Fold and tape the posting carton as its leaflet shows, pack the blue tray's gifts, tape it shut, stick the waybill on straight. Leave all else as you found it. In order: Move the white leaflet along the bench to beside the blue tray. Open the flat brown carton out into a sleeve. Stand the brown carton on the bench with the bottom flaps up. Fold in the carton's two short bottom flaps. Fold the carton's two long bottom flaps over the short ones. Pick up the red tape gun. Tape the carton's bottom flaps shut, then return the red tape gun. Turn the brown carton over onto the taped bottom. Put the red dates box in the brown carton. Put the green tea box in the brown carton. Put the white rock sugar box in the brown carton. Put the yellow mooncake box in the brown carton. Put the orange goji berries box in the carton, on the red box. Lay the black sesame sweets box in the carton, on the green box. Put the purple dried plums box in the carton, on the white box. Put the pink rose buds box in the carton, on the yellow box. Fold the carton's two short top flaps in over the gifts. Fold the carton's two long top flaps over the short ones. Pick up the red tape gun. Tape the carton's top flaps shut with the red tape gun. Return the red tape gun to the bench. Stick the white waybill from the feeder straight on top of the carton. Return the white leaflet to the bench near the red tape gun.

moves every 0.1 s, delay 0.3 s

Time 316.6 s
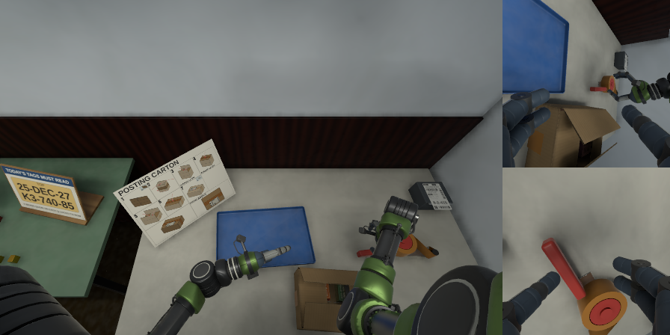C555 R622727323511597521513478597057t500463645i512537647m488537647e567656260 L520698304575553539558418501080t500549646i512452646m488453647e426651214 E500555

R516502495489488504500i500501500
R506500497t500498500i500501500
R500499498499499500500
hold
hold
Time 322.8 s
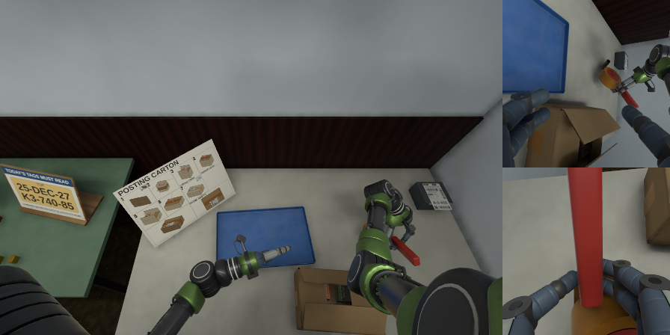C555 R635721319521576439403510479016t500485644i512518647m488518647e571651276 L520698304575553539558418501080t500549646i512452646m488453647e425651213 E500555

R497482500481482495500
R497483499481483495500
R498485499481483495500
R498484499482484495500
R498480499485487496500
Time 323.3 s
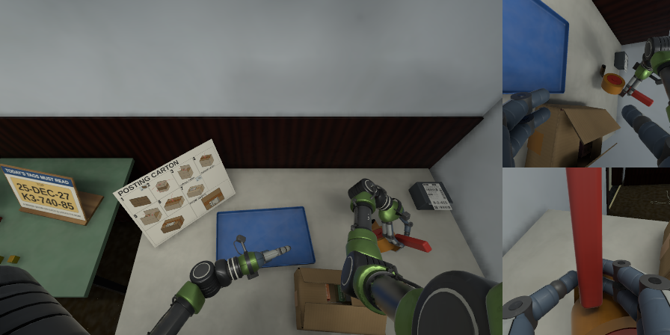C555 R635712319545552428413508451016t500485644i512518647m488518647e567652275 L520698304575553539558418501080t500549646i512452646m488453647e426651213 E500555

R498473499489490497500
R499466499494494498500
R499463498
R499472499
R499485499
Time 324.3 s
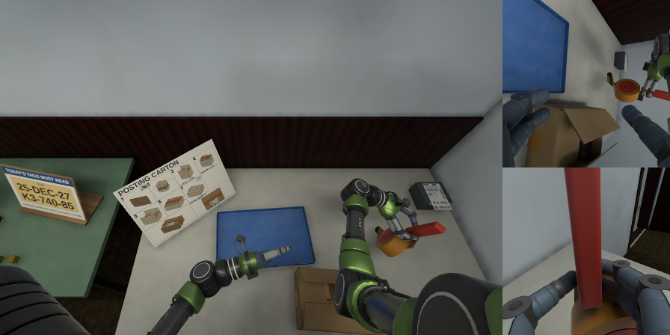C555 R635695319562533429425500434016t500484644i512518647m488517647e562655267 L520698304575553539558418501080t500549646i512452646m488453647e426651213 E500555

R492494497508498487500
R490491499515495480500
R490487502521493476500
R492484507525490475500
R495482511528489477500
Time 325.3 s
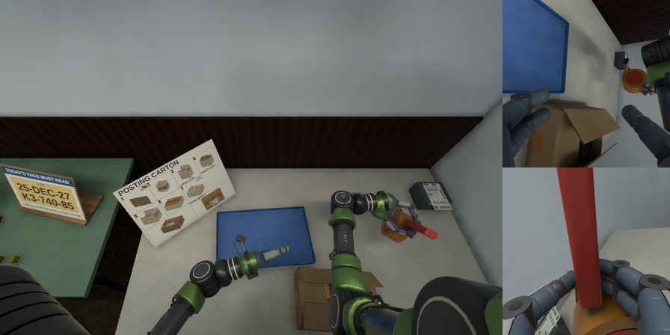C555 R632687324586527457450561439016t500484644i512517646m488517647e558657258 L520698304575553539558418501080t500549646i512452646m488453647e426651214 E500555

R508471524535485496500
R509471523535485500500
R510471522536485503500
R511472520536486505500
R512473519535486508500
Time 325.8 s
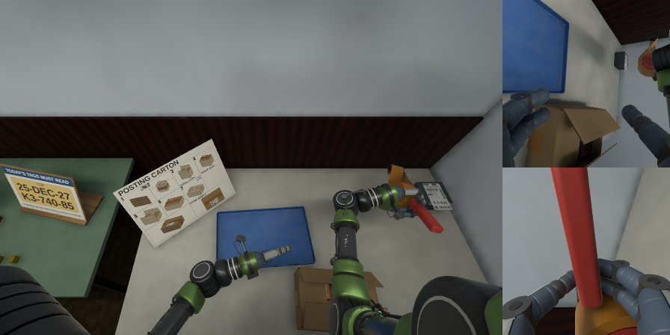C555 R636674338595530497470592474016t500484644i512517646m488518647e557657252 L520698304575553539558418501080t500549646i512452646m488453647e426651214 E500555

R511476517535487511500t500516494i500482492m500479491
R510478515534488513500
R509482513533489516500
R507486512532489518500
R505490511532489520500
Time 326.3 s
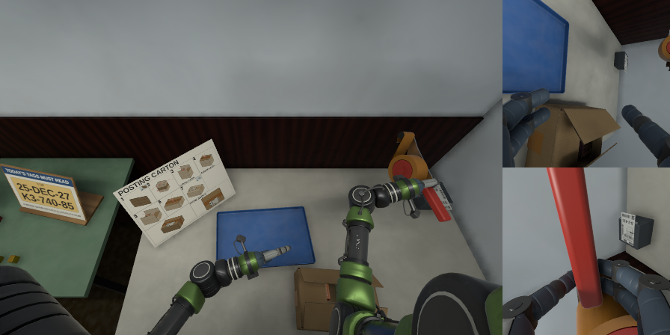C555 R641664347587535534458589517016t500484645i512516646m488518647e557658250 L520698304575553539558418501080t500549646i512452646m488453647e426651214 E500555

R503494511531490522500
R500498511529491524500
R497502510528491525500
R494507510526492527500t500518493i500484494
R491511510525492528500
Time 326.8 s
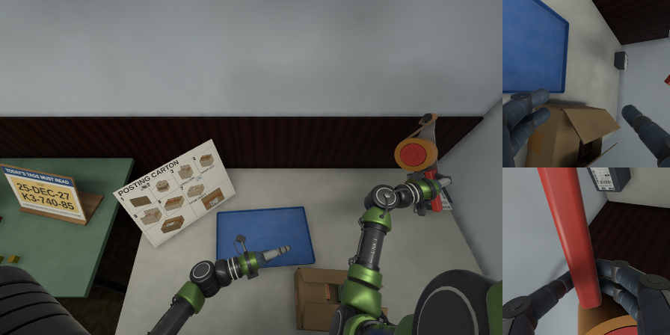C555 R643661354568536564429556543016t500483645i512516646m488518647e557658248 L520698304575553539558418501080t500549646i512452646m488453647e426651214 E500555

R489516510523493530500
R486520511521493532500
R484525511518494533500
R482529512516494534500
R481534512513495535500
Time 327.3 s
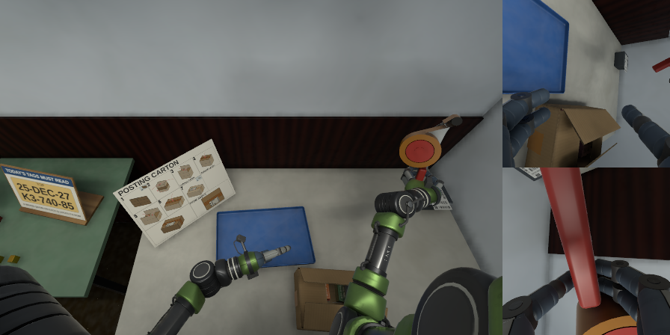C555 R639667360543533584411502545016t500483645i512516646m488517647e556658246 L520698304575553539558418501080t500549646i512452646m488453647e426651214 E500555

R479538512511495536500
R477541513508495537500
R476542513506494538500
R476540514503493538500
R477538515500492537500
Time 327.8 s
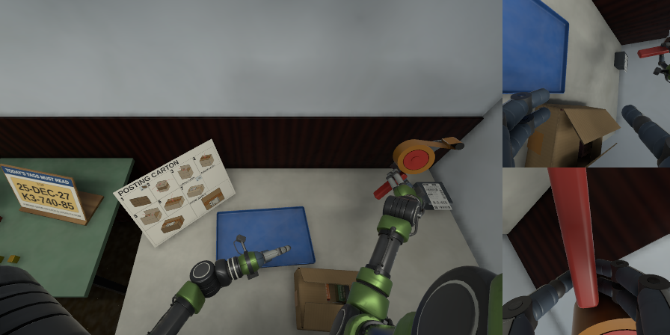C555 R631681366521532592420452535016t500483645i512515646m488516646e557658248 L520698304575553539558418501080t500549646i512452646m488453647e426651214 E500555

R480531517498490536500t500520492i500485494m500483492
R483524517497488535500
R489511515497488530500
R494501512498488524500
R498496507499492514500
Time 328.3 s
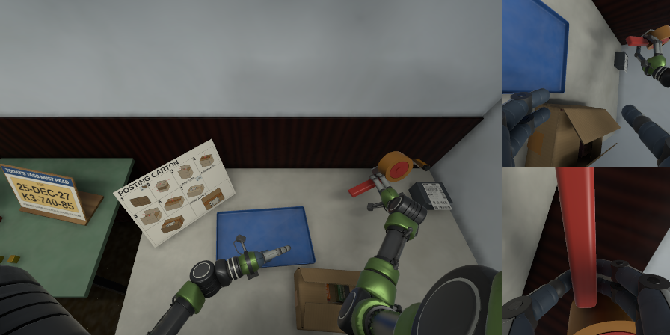C555 R620700374488534593461412527016t500482646i512516646m488515646e567656259 L520698304575553539558418501080t500549646i512452646m488453647e426651214 E500555

hold
Rt500521491m500486493
hold
hold
hold
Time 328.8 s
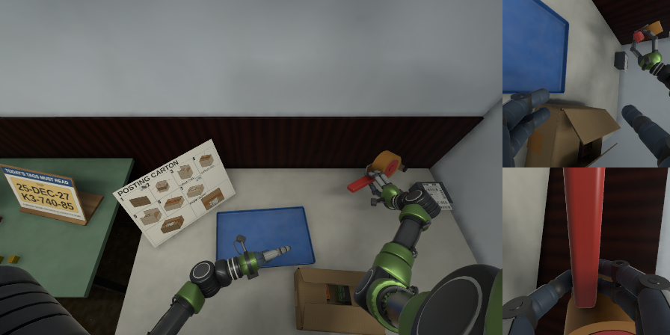C555 R618701377471531591480405526016t500482646i512516646m488514645e574653266 L520698304575554539558418501080t500549646i512452646m488453647e425651213 E500555

R499498499500500498500
B498499500
B491497500
B481494500
B471491500
R501496494502500499500 B462488500
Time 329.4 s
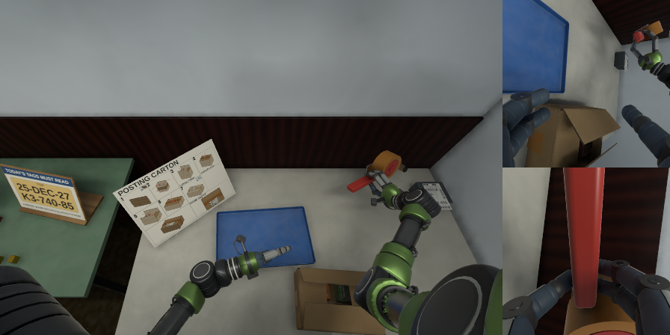C555 R618701377471532590479406526016t500482646i512516646m488514645e575653265 L520699303575553539558418501080t500549646i512452646m488453647e426651212 E500555

B454486501
B448484501
B443482500
B439481500
Rm500487495 B437480501
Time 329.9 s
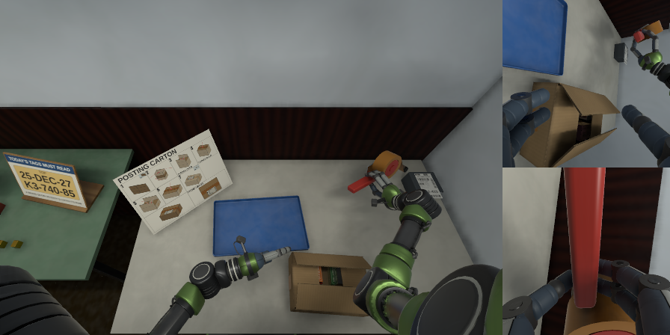C555 R618701377471531591478406525016t500482646i512516646m488514645e575653262 L520698303575553539558418501080t500549646i512452646m488453647e426651209 E500555

B436480501
B437480500
B439481500
B443482501
B448484501
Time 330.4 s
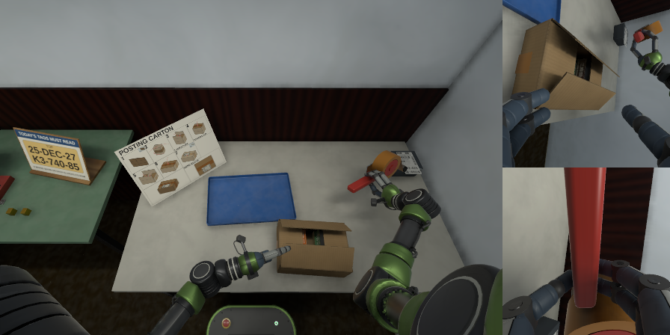C555 R618701377471531591478406526016t500482646i512516646m488514645e574653266 L520698304575553539558418501080t500549646i512452646m488453647e425651213 E500555

B456486500
B464488500
B472491500
Rt500522490 B481494500
hold
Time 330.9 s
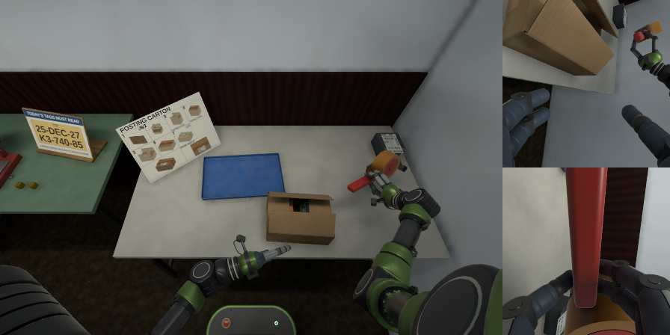C555 R617701378471531591479406525016t500482646i512516646m488514646e574653268 L520698305575553540558418501080t500549646i512452646m488453647e425651215 E500555

hold
hold
hold
hold
hold
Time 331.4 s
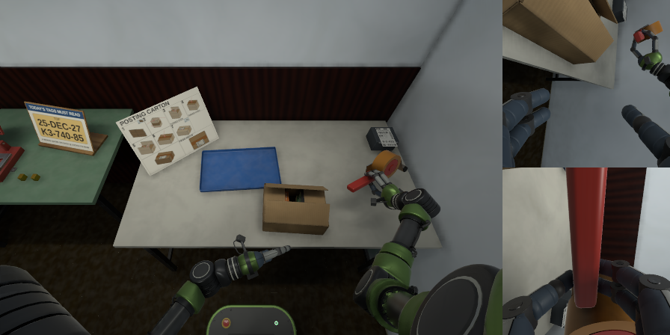C555 R617701378471531591478406525016t500482646i512516646m488514646e574653267 L520698304575553540558418501080t500549646i512452646m488453647e425651214 E500555

hold
hold
hold
hold
hold
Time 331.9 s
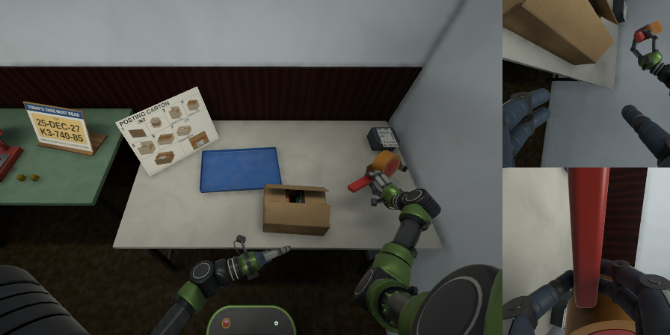C555 R618701377471531591478406525016t500482645i512516646m488515646e574653267 L520698304575553539558418501080t500549646i512452646m488453647e425651214 E500555

hold
R499498498
R499501498 L499502498
R499507499e500509500 L499509499e501509500
R499515499e500518500 L499517500e501518500
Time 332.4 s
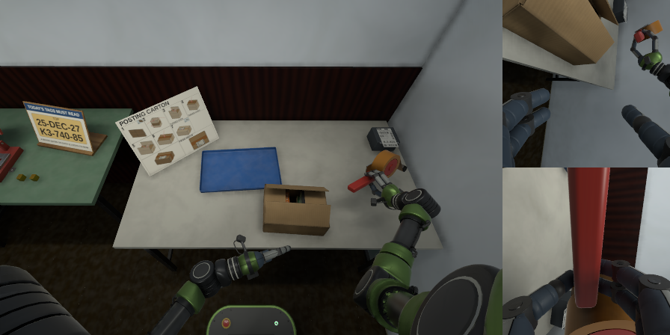C555 R618701377471531591478406526016t500482645i512516646m488515646e574653266 L520698304575553539558418501080t500549646i512452646m488453647e425651213 E500555

R499523499e500524500 L499525500e501525501
R499527499e501525501 L499528499e501526501
R499528499e501524501 L499529498e501526502
R499525499e500524501 L499526498e500525501
R499522498e500524500 L499524499e500525501
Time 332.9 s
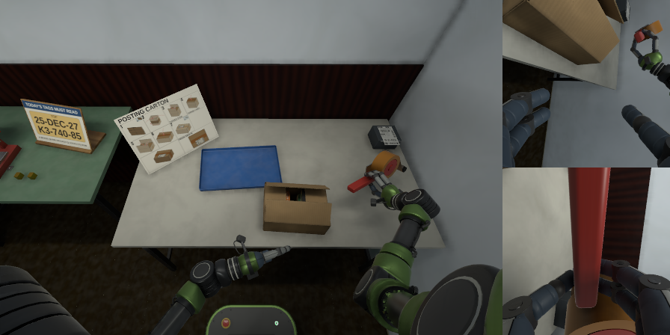C555 R618702377471531590478406526016t500482645i512516646m488515646e575654267 L520699304575554539558418501080t500549646i512452646m488453647e426652214 E500555

R499521499e500524500 L499523499e500524500
R499521499e500524500 L499522499e500524500
R499521499e500524500 L499523499e500524500
R499520499e500524500 L499522499e500524500
R499520498e500524500 L499522499e500524500
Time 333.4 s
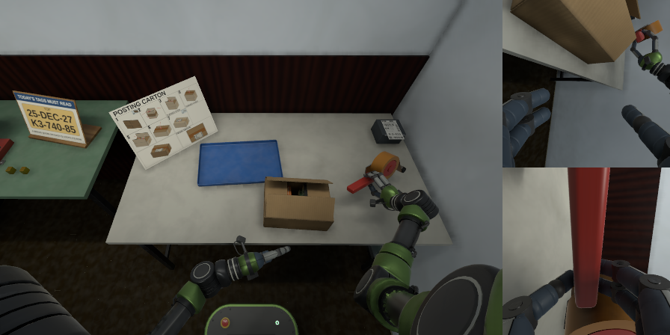C555 R618703377471531591478406525016t500482645i512516646m488515646e575653267 L520701304575553539558418501080t500549646i512452646m488453647e426651214 E500555

R499519498e500524499 L499520499e500524499
R499514498e499523499 L499515499e499522498
Re500515500 Le499514498
hold
R500498499
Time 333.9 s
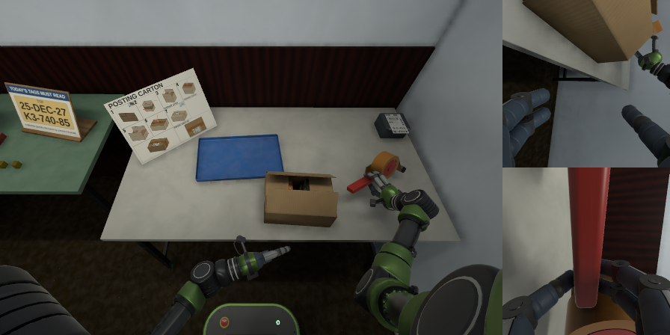C555 R618703377471531590478406526016t500482645i512516646m488515646e575653267 L520700304575553539558418501080t500549646i512452646m488453647e426651214 E500555

hold
hold
hold
R499493502502500501500t500522489m500488495 L500498499507503501500
R500488505504500504500 L500495500516506503500
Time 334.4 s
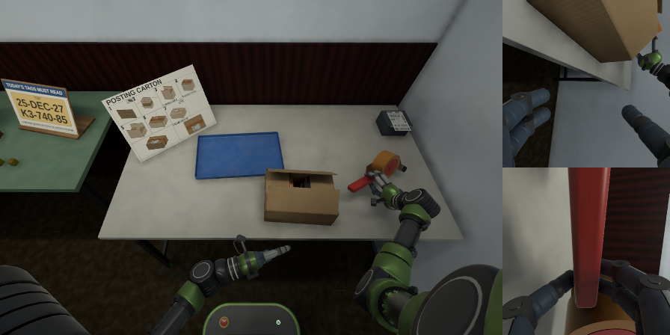C555 R618701377471531591478406526016t500482645i512516646m488515646e575653267 L520698304575553539558418501080t500549646i512452646m488453647e426651213 E500555

R500482507505500507500 L500492501525509505500
R501479507506500510500 L500490501531511507500
R500478507506500512500 L501490501534512508500
R500478506506501513500 L501490501535513509500
R499477504506501514500 L502490501535513509500
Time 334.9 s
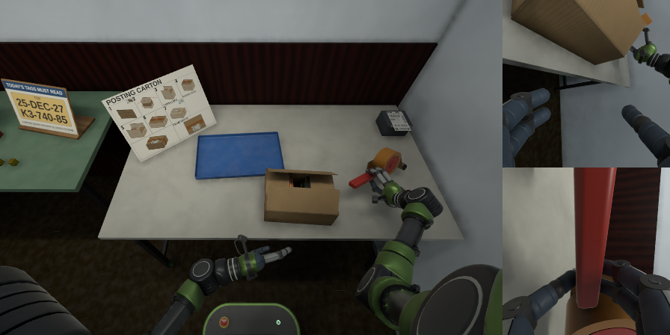C555 R618696380469524592487403521016t500483645i512517646m488515646e576652268 L520696305576546546561425475080t500549646i512452646m488453647e427651214 E500555

R499477503505501515500 L502490501535513509500
R499478500504501516500 L503489502535513509500
R499478499503501517500 L503489504534513509500
R499479498503501517500 L503489505534512509500
R499479497502501518500 L504489506535512509500
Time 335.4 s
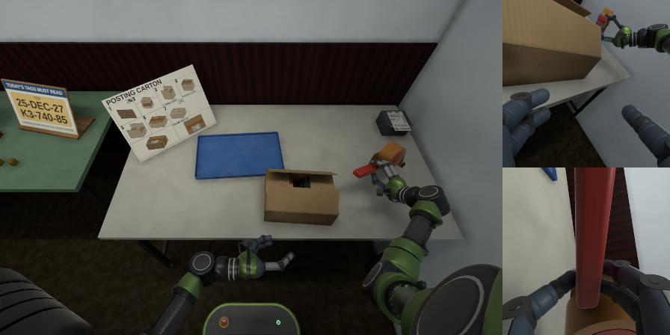C555 R618687382467510594510402514016t500483645i512517646m488515646e580651270 L521691306580530551560461430080t500549646i512452646m488453647e431653216 E500555

R499481495501502518500 L505487508535512509500
R498481494501502518500 L505486510535513509500
R498482493500502519500 L505485511535513509500
R498483493500502519500 L505484512535512509500
R498484492499501519500 L505483513535512508500
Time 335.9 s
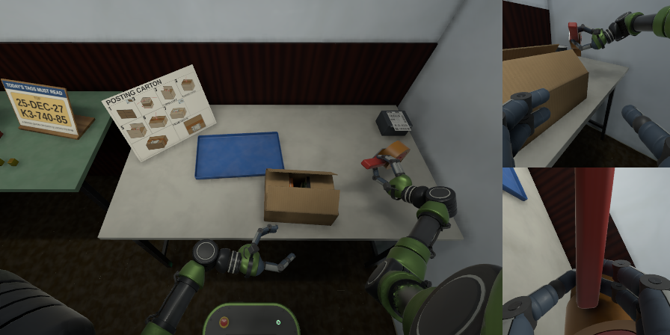C555 R618679381468500595536407512016t500483644i512517646m488515646e581650270 L524686309586516549548508413080t500549646i512452646m488453647e434654219 E500555

R499485491499501518500 L505481514535512507500
R499486491498502518500 L506480515535513507500
R499487491498502518500 L506480515535513507500
R499488490498502518500 L506479515535513507500
R499489490498502518500 L505479515535514507500
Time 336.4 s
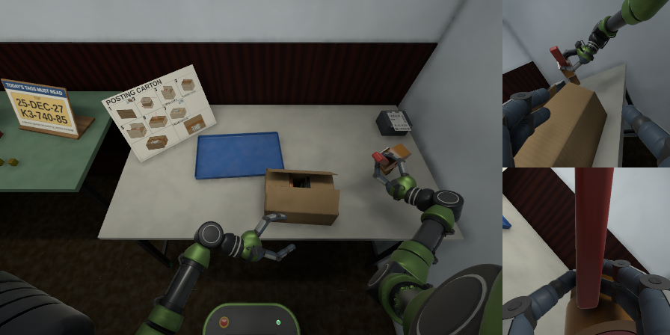C555 R618672378473492596565425512016t500483644i512518646m488515646e582650268 L527678315594503534525564427080t500549646i512452646m488453647e438657229 E500555

R500490490497502518500 L505479516535514507500
R500491490497502518500 L505480516535514507500
R500492490497503518500i500482492 L505480515534515507500
R500493490497503518500 L504482515534516508500
R501494490496503518500 L503483516533516508500
